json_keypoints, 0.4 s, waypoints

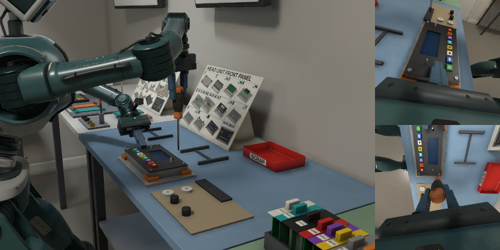R 468 -29 261, 0 0 -100, 89 46 0, 32. L 380 137 55, 18 -83 -53, -98 -20 0, 0. Base. Camera 180 -1195 507, 25 93 -27, 96 -26 0
{"right": {"points": [467.6, -29.3, 380.9, 444.4, -41.0, 260.8, 491.1, -17.1, 260.9]}, "left": {"points": [359.0, 236.8, 117.9, 370.3, 135.0, 54.6, 389.9, 139.1, 54.7]}, "base": [0.0, 0.0, 0.000]}

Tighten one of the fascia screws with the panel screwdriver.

{"right": {"points": [479.8, -43.8, 375.1, 474.8, -53.0, 255.1, 484.4, -34.0, 255.1]}, "left": {"points": [358.6, 237.3, 114.1, 369.3, 136.0, 49.8, 388.9, 140.1, 49.8]}, "base": [0.0, 0.1, 0.000]}
